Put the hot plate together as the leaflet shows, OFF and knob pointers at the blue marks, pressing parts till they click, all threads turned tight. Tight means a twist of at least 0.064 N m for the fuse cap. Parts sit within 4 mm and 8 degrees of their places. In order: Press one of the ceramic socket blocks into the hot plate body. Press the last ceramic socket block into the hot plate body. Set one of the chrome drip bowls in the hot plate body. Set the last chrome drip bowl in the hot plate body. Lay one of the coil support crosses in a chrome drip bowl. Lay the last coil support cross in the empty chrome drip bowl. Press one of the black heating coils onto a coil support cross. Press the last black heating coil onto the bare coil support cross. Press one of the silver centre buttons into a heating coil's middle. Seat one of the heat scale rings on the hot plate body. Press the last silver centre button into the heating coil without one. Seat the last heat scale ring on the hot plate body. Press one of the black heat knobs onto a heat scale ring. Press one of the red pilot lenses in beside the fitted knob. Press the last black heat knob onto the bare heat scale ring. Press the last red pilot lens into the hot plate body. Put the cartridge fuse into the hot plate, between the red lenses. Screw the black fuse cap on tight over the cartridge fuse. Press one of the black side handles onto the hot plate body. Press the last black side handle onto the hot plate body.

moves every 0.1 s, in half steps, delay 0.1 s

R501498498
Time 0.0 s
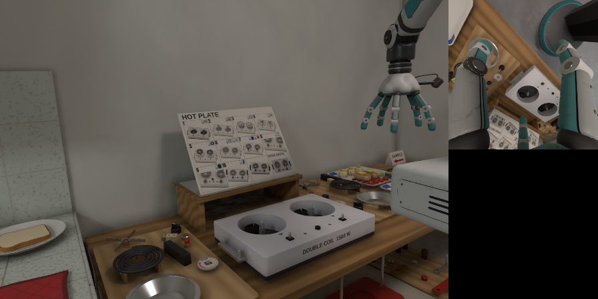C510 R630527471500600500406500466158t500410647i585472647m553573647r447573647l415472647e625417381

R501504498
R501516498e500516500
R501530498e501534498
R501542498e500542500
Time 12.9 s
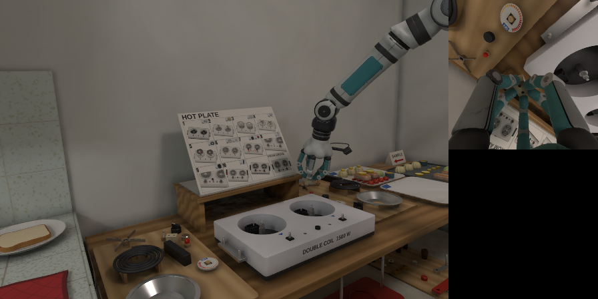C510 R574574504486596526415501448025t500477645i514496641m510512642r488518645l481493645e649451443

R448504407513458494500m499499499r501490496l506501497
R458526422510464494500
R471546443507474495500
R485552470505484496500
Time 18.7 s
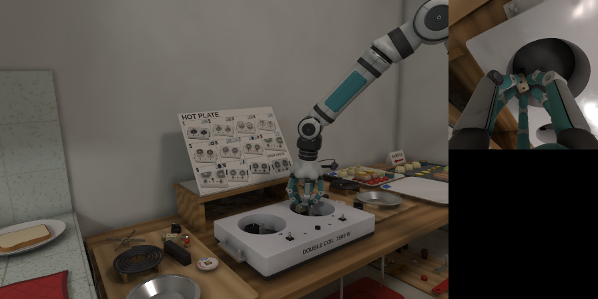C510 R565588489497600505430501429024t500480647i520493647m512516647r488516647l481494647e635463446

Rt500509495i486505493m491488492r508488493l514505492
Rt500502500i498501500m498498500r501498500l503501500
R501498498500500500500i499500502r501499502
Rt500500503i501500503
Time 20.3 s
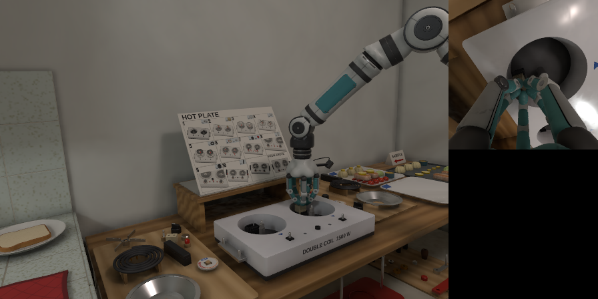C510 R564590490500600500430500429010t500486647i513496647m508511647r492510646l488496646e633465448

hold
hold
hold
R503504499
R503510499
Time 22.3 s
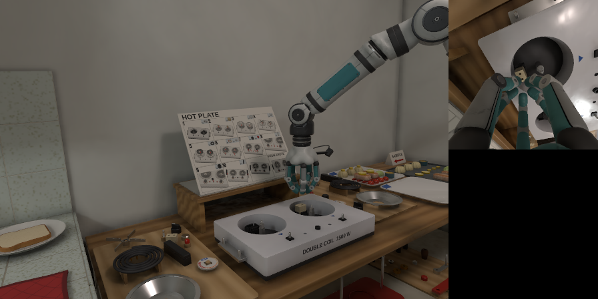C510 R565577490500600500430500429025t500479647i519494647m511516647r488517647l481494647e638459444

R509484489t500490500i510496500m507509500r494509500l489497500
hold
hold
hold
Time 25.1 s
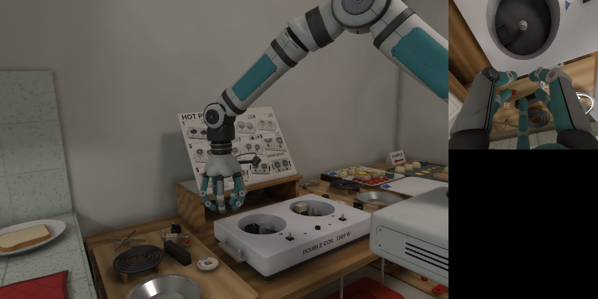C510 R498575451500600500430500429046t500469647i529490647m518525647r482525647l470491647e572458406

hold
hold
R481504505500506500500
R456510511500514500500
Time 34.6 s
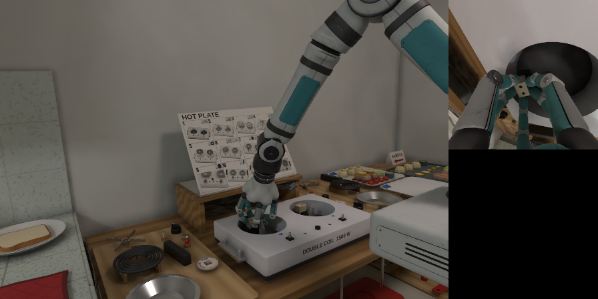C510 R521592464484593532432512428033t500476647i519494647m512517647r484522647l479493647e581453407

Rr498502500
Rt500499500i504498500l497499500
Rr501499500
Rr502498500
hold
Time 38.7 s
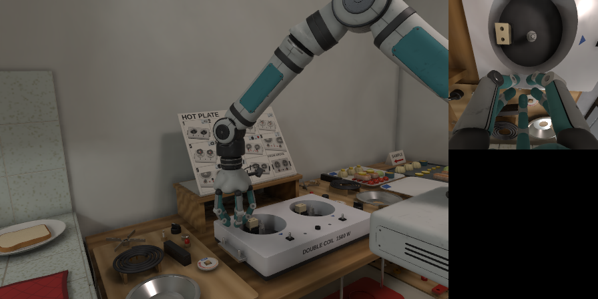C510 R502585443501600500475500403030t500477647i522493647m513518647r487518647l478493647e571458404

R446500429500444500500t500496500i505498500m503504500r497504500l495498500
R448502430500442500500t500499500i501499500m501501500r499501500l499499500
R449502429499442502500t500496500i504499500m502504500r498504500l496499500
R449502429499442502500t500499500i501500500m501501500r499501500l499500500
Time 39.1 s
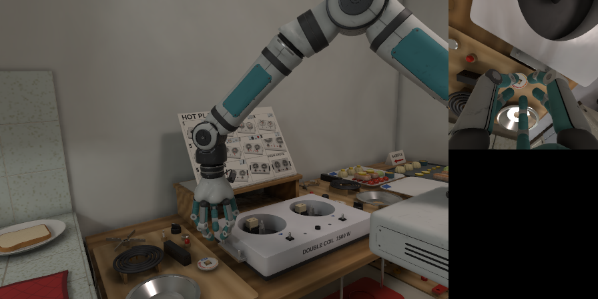C510 R488585425500600500525500403038t500473647i525492647m516522647r484522647l475492647e565460397

R449502429499442502500t500496500i504499500m503504500r497504500l496499500
R447502427499444502500t500499500i502500500m501501500r499501500l499500500
R447502427500446500500t500496500i504499500m502503500r498503500l496499500
R447504427500450500500t500499500i501500500m500501500r499501500l498500500
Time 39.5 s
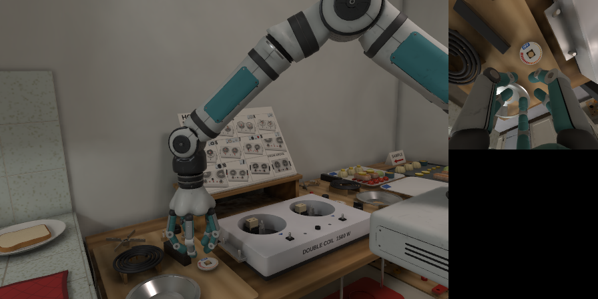C510 R477586411501600501560500420043t500471647i528491647m517524647r483524647l473491647e558465391

R448504430499456502500t500496500i504498500m502503500r498504500l495498500
R454504436499464502500t500499500i501499500m501501500r499501500l499499500
R461508445499472502500t500496500i504498500m503504500r498503500l496498500
R469510454499480502500t500499500i501500500m501501500r499501500l499500500
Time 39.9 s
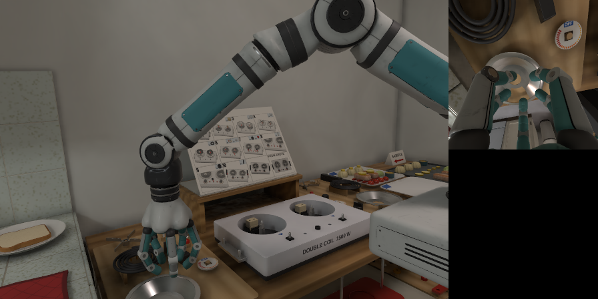C510 R466588396500600500580500440049t500468647i530490647m519526647r481526647l469490647e552471385

R481514473500490500500t500496500i504499500m503504500r497503500l496499500
R494518490t500493500i507498500m504505500r496506500l494498500
R502518497t500490500i510497500m506508500r494508500l491497500
R503512499499500502500t500489500i511497500m507509500r494509500l489497500
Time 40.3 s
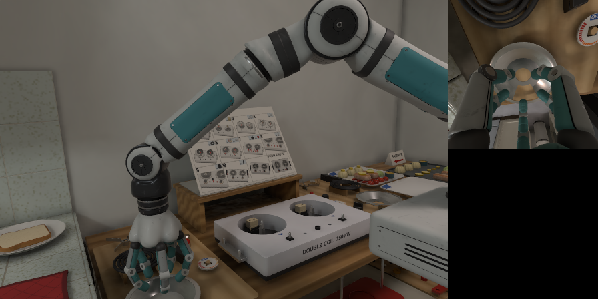C510 R463592393501600500583500444062t500460647i537488647m523531647r477532647l463488647e549474383

R503504499t500489500i511497500m507509500r493509500l489496500
Rt500489500i511496500m507510500r493510500l488496500
Rt500489500i511496500m507510500r493510500l489496500
R503498499t500489500i512496500m507510500r493510500l488496500
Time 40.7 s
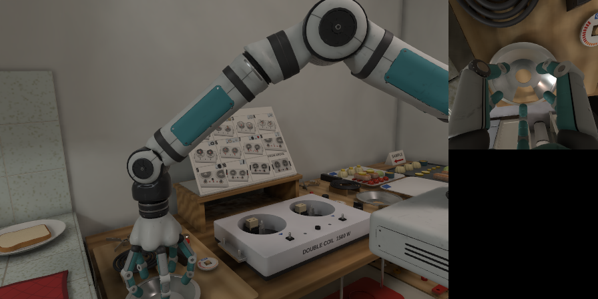C510 R463593393500600500583500444090t500447647i550484647m531543647r469543647l450484647e549475383

Rt500489500i512496500m507510500r493510500l489496500
Rt500489500i512496500m507510500r493510500l489496500
Rt500489500i511496500m507509500r493510500l489497500
Rt500489500i511497500m507509500r493509500l489497500
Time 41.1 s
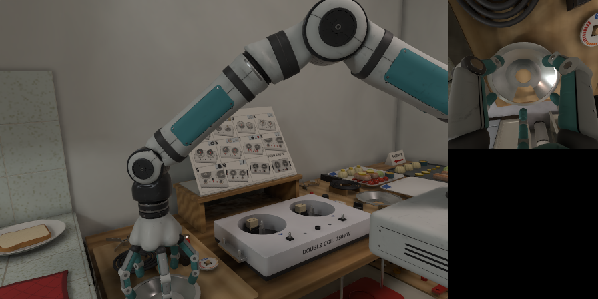C510 R463593393500600500583500444118t500433647i564479647m540554647r461554647l437479647e549475383

Rt500489500i511497500m507509500r493509500l488497500
Rt500488499i511497499m507510499r493509499l489496499
Rt500487499i511496499m507510499r493509499l489496499
Rt500489500i511496500m507509500r493510500l489496500
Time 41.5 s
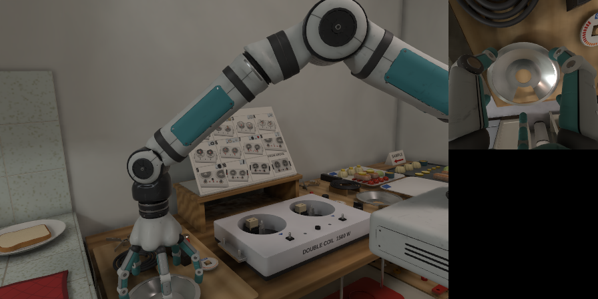C510 R463593393500600500583500444151t500415646i579474647m549568646r451567647l421474647e549475383

Rt500491499i511496499m506509499r493510499l489496499
Rt500490497i510497497m506508497r494509497l490497497
hold
Rt500496498
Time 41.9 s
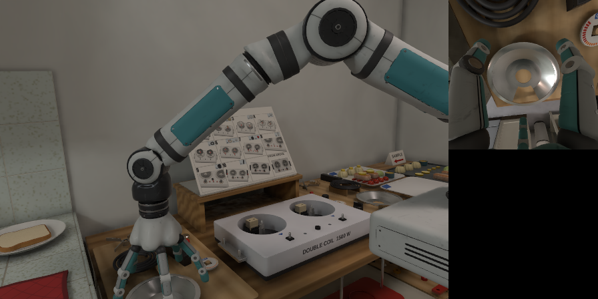C510 R463593393500600500583500444158t500405644i589471645m555576644r444577645l411471645e549475383

Rt500499499
hold
hold
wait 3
R504518498
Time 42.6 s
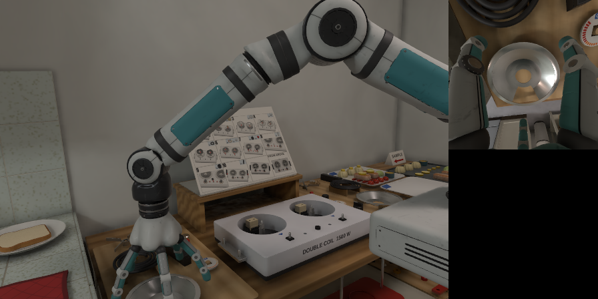C510 R463593393500600500583500444158t500404643i591471644m556577644r444578644l409470644e549475383

R504536498500502500500t500502501i499500501m499499501r502498501l501500501
R504536498i498500501r501498501
R503524499
R503512499
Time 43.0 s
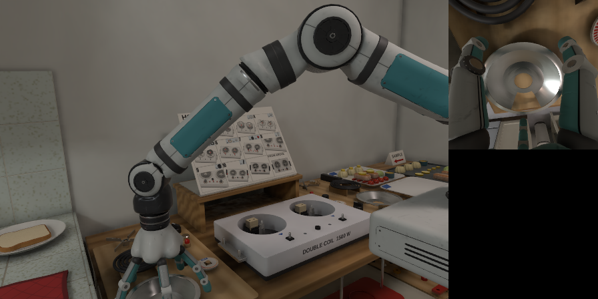C510 R464600392501600500583500444158t500406644i590471644m556576644r445576644l410470644e547478384

hold
hold
Ri498501501m498498501r502498501l505502502
R503498499t500504502i495502502m496495502r504495502l508503502
Rr503496502
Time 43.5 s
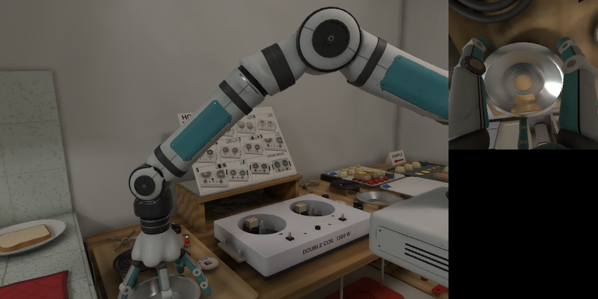C510 R464601392500600500583500444158t500408645i587472646m553573646r447573646l416473646e546479384

Rt500504502
Ri496501501m498497501r503496501l504501500
Rt500502500i494502500m497495500r503495500l505502500
Rt500503500i495502500m497495500r503496500l502501500
Rt500505500i501500500m500500501r499501500l500500501
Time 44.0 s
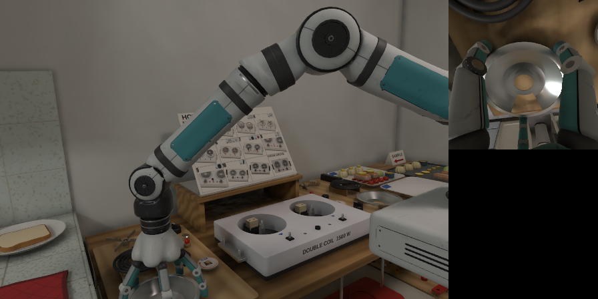C510 R464601392500600500583500444157t500412646i582473646m551569646r449569646l418473646e546479384

Rt500505501i501500501m500501501l500500501
Rt500502501i493503502m495494502r504495502l507502502
Rt500505502i486505503m490486503r509488503l513504503
Rt500510503i480507503m486480503r513483503l520507503
Rt500513504i480507504m487481504r513484504l520508504
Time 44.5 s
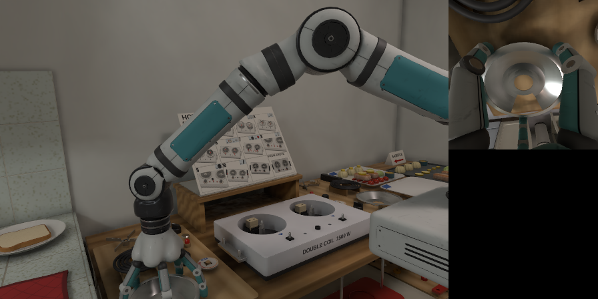C510 R464601392500600500583500444154t500414647i581473646m550568646r450568647l420473647e546479384

Rt500513503i481508504m487483504
Rt500512503
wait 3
R503474499
R507452504500504500500
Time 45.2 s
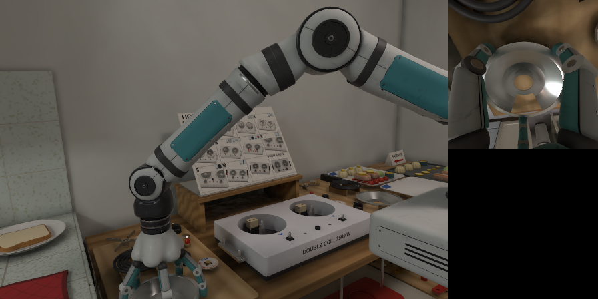C510 R464599392500600500583500444154t500415647i581473646m550569646r450568647l420473647e547478384

R529448529500528500500m488483504l519509504
R556458554500554500500
R564466561500568500500
R559474558500572500500
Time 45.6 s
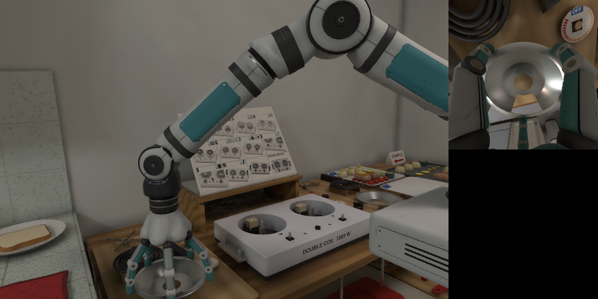C510 R473590402500600500558500418154t500415647i581473646m550569646r450568647l420474647e555467388

R553480552500572500500
R551480548501572498500i480509504
R550482545501572498500
R546482543500572500500
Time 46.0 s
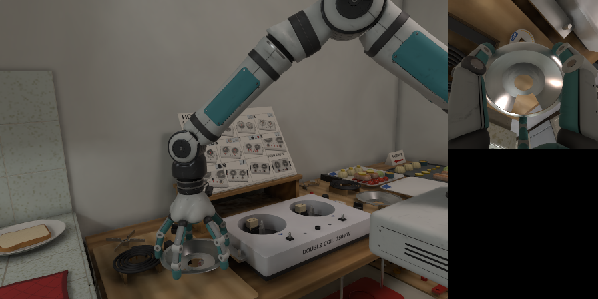C510 R483586412500600500512500401154t500415647i581473646m550569646r450568647l420474647e563461392

R545482542500572500500
R545484542501572498500
R545486542501572498500
R545484542500572500500
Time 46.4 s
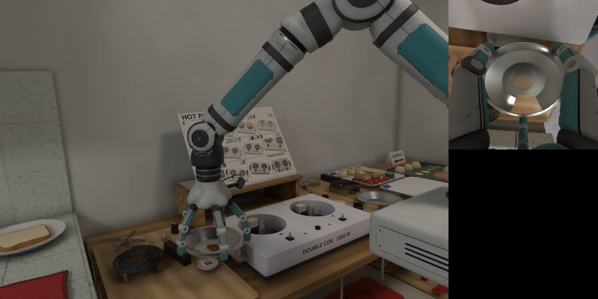C510 R494583423500600500451500413154t500415647i581473646m550569646r450568647l420474647e569457395

R543484541500572500500
R543484541500572500500
R545486542500572500500
R545484545501572498500
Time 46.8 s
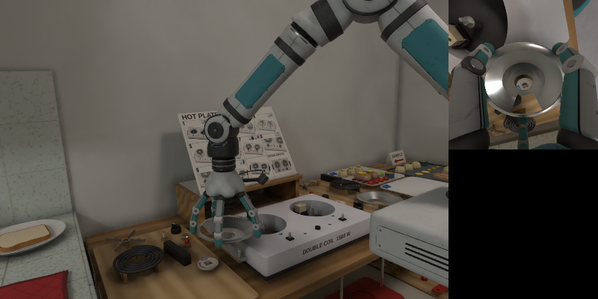C510 R502580431500600500415500447154t500415647i581473646m550569646r450568647l420474647e575453398

R549486547501572498500
R551486548500572500500
R554488550500572500500t500510502i480510504m487483504l520509503
R556494554500572500500
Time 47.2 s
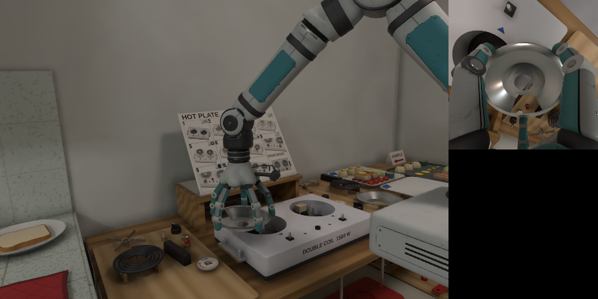C510 R514578444500600500400500508154t500415647i581473646m550569646r450568647l420474647e581451402

R557502557500566500500
R555512553501556498500
R537524536501538498500
R520532517500520500500
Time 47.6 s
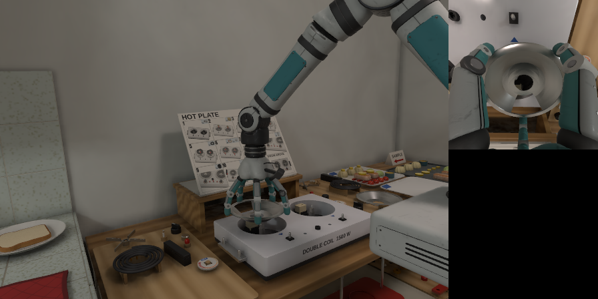C510 R524581455500600500412500548154t500415647i581474646m550569646r450568647l420474646e584451407

R509528505500508500500
R504518500
R503508499
hold
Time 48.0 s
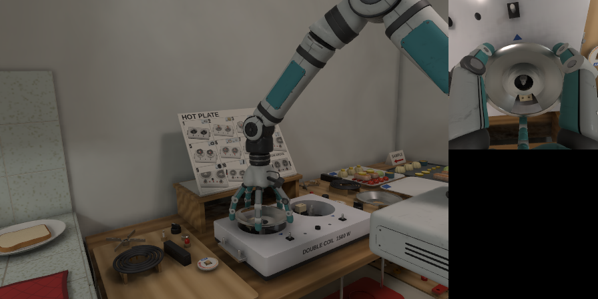C510 R525586456500600499414501552154t500415647i581474646m550569646r450568647l420474646e582453409

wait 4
Rt500509502i479510504m488482504r513484504l519510504
hold
hold
R503498499502500501500
R504502498
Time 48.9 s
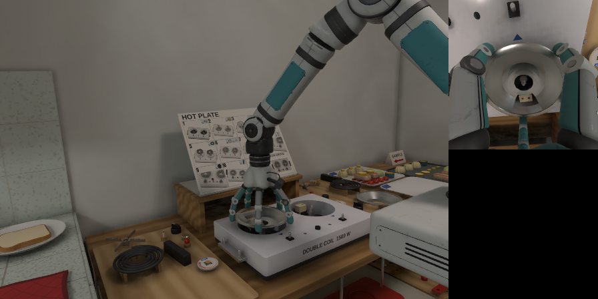C510 R525586456500600500414500551154t500415647i581474646m551569646r450569647l420475647e582453408

R504506498
R503506499
R502506501
R503504499
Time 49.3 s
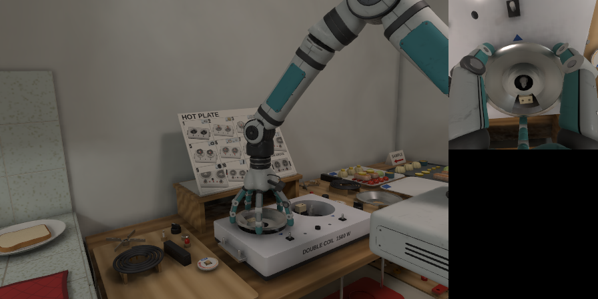C510 R525588455500600500414500551154t500415647i581474646m551569646r450569647l420475647e582453409

R503504499
R503504499
R503502499
hold
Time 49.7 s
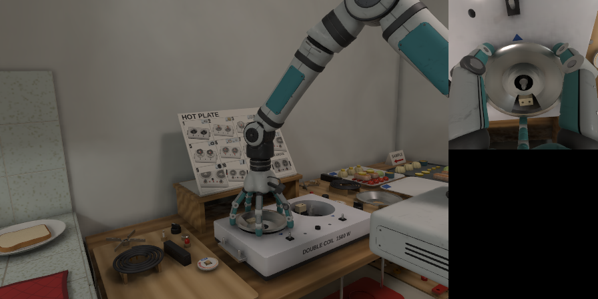C510 R525589455500600500414500551154t500415647i581474646m551569646r450569647l420475647e581454409

hold
R503498499t500506502i484507504m490487503r510488503l515507503
Rt500502501i495502502m497496502r503496502l505502502
Rt500499500i501500500m501500500r499500500l499500500
Rr499501500
Rt500499500m500500501l499500500
Rt500499500i501500500r500501500
Rt500497500i503499500m501502500r499502500l497499500
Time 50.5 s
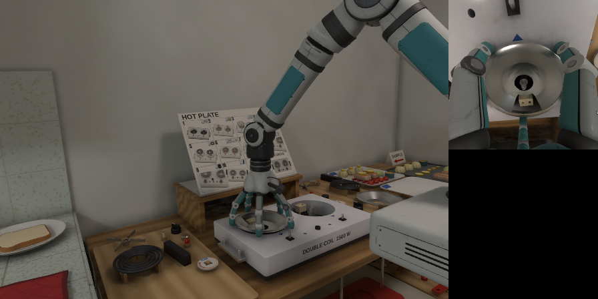C510 R525589455500600500414500551158t500413647i583473646m552571646r449571646l418474646e581454409

Rt500495499i505498499m503504499r497504499l494498499
Rm502504499l495498499
Rt500498499
hold
hold
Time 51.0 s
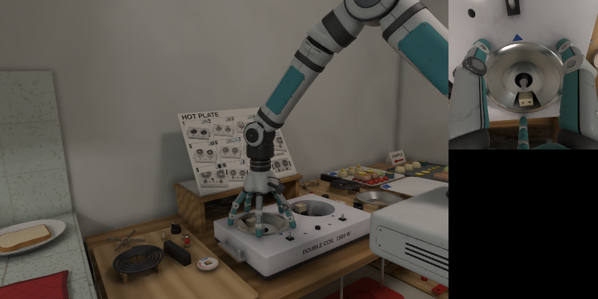C510 R525589455500600500414500551158t500408646i588472645m554575645r446574645l412472645e581454409

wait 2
R510478503500502500500t500497499i503499499m502502499r498502499l497499499
R523458509500506500500t500496498i504499498m502503498r497503498l496499498
R556462528500514500500r498503498l497499498
R587478546500524500500
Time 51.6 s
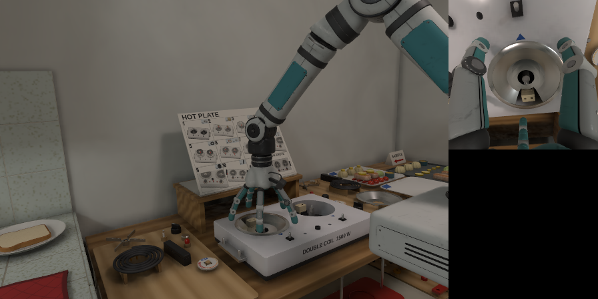C510 R531583459500600500417500556158t500405644i591471644m556577644r444577644l409471644e586450408

R605490554500534500500
R607496555500538500500
R607500555501542498500
R607502555501546498500
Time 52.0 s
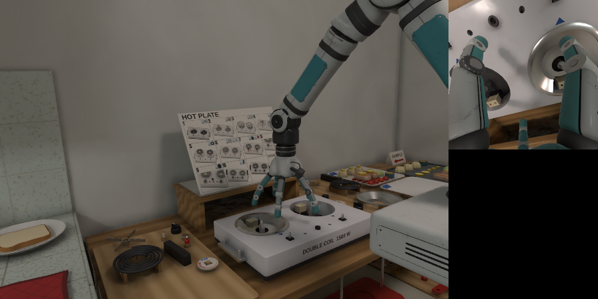C510 R551582469500600500433500574158t500404644i591470643m556578643r444577643l409471643e596448412

R608502556501548498500
R608504556501550498500
R607506555501552498500
R607504555500552500500
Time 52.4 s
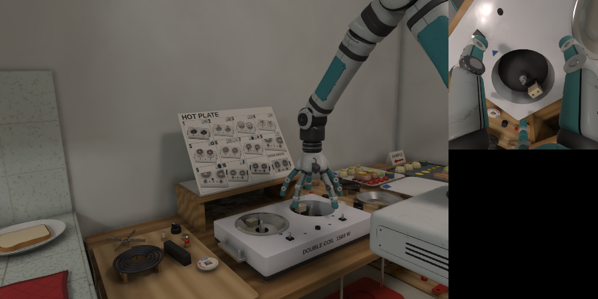C510 R575583482500600500466500594158t500404644i591470643m556578643r444578643l409471643e605448417

R607504555500552500500
R607504555501554498500
R607504555501552498500
R607504555501550498500
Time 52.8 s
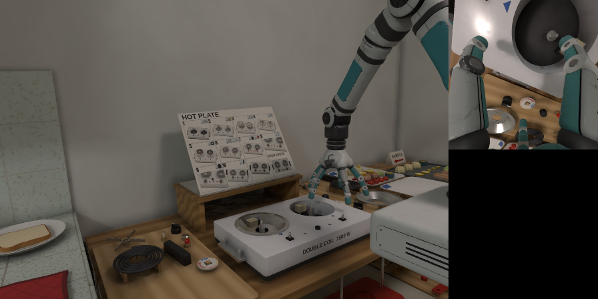C510 R598584495500600500506500600158t500404644i591470643m556578643r444578643l409471643e614451424

R607504555501548498500
R607506555501546498500
R607506555501542498500
R603506553501538498500
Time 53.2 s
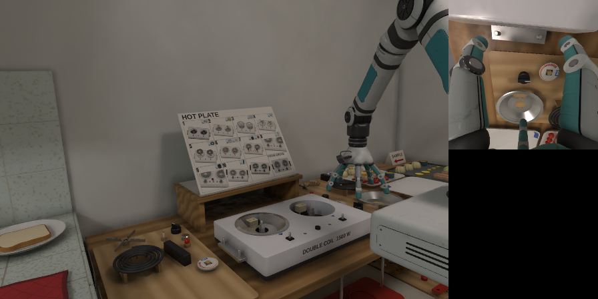C510 R622586508500600499542501591158t500404644i591470643m556578643r444578643l409471643e623457432

R596508549501532498500
R586510543501524498500
R562516532503516499500
R538522518503508499500
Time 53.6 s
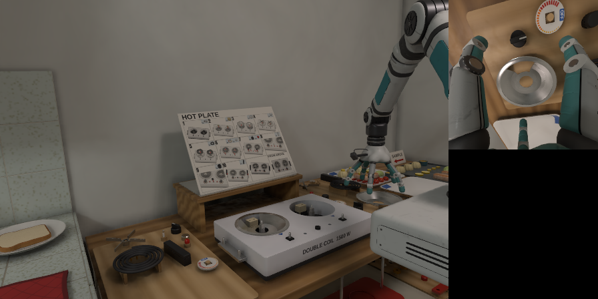C510 R643588519500600499561501579158t500404644i591470643m556578643r444578643l409471643e632464439

R517520507
R504516500501500498500
R501508498
R499502497
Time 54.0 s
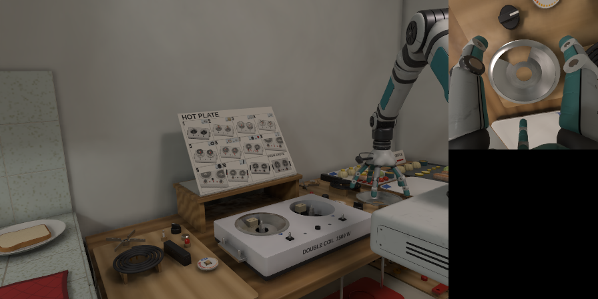C510 R646593520500600500563500578158t500404644i591470643m556578643r444578643l409471643e633467442

hold
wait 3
R499498497
R498498496
hold
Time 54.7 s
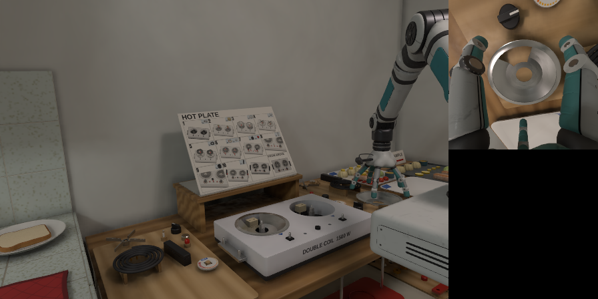C510 R646593520500600500563500578158t500404644i591470643m556578643r444578643l409471643e633467441

hold
hold
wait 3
R497518501
R496536502500502500500t500502501i498501501m499498501r501499501l502500501
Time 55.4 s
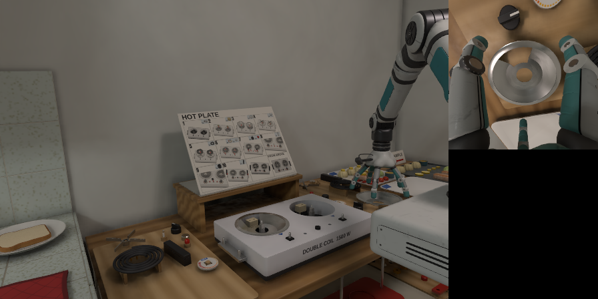C510 R646595520500600500563500578158t500404644i591470643m556578643r444578643l409471643e633467442

R499536502
R500526500
R499512497
Rr500499500
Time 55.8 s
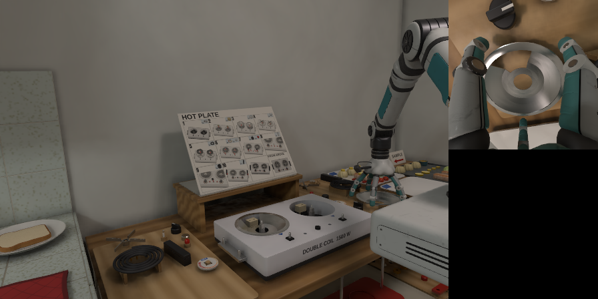C510 R645601521500600500563500577158t500406645i590471644m555576644r445577644l410471644e633471445

R499498497
Rt500501500i499500501m499499501r501498501l501501501
Rt500504501i496501502m497497502r502497502l504502502
Rt500504501i495501502m497496502
Rt500503502i495501502r502497502l505501502
